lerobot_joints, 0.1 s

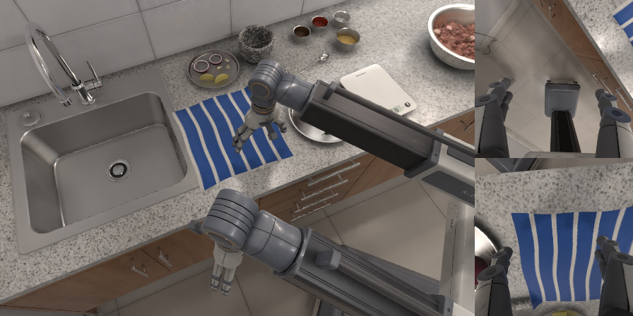R joints 3 100 244 0 -100 -47, 706 -202 82, 1 -1 -100, 72 70 0, 126, tips 0 -75 146, 12 74 147, -12 74 147. L joints -3 110 209 0 -110 93, 642 144 180, 0 0 -100, 0 -100 0, 126, tips 0 75 145, 12 -74 147, -12 -74 147. Torso joints 582. Camera 578 261 858, 19 -43 -88, -93 -37 -1
{"right_j1.pos": 2.6, "right_j2.pos": 100.1, "right_j3.pos": 243.8, "right_j4.pos": -0.3, "right_j5.pos": -99.7, "right_j6.pos": -46.7, "right_grip.pos": 100, "right_thumb_x.pos": 0.0, "right_thumb_y.pos": -74.9, "right_thumb_z.pos": 145.6, "right_index_x.pos": 11.5, "right_index_y.pos": 73.6, "right_index_z.pos": 146.7, "right_middle_x.pos": -11.5, "right_middle_y.pos": 73.6, "right_middle_z.pos": 146.7, "left_j1.pos": -2.5, "left_j2.pos": 109.9, "left_j3.pos": 208.8, "left_j4.pos": 0.0, "left_j5.pos": -110.0, "left_j6.pos": 92.5, "left_grip.pos": 100, "left_thumb_x.pos": 0.0, "left_thumb_y.pos": 75.2, "left_thumb_z.pos": 145.4, "left_index_x.pos": 11.5, "left_index_y.pos": -74.1, "left_index_z.pos": 146.5, "left_middle_x.pos": -11.5, "left_middle_y.pos": -74.1, "left_middle_z.pos": 146.5, "t1.pos": 581.6}

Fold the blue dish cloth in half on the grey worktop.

{"right_j1.pos": 2.7, "right_j2.pos": 99.9, "right_j3.pos": 243.4, "right_j4.pos": -0.3, "right_j5.pos": -99.5, "right_j6.pos": -46.8, "right_grip.pos": 100, "right_thumb_x.pos": 0.0, "right_thumb_y.pos": -74.9, "right_thumb_z.pos": 145.6, "right_index_x.pos": 11.5, "right_index_y.pos": 73.6, "right_index_z.pos": 146.8, "right_middle_x.pos": -11.5, "right_middle_y.pos": 73.6, "right_middle_z.pos": 146.8, "left_j1.pos": -2.5, "left_j2.pos": 109.9, "left_j3.pos": 208.9, "left_j4.pos": 0.0, "left_j5.pos": -110.0, "left_j6.pos": 92.5, "left_grip.pos": 100, "left_thumb_x.pos": 0.0, "left_thumb_y.pos": 75.1, "left_thumb_z.pos": 145.4, "left_index_x.pos": 11.5, "left_index_y.pos": -74.1, "left_index_z.pos": 146.5, "left_middle_x.pos": -11.5, "left_middle_y.pos": -74.1, "left_middle_z.pos": 146.5, "t1.pos": 581.6}
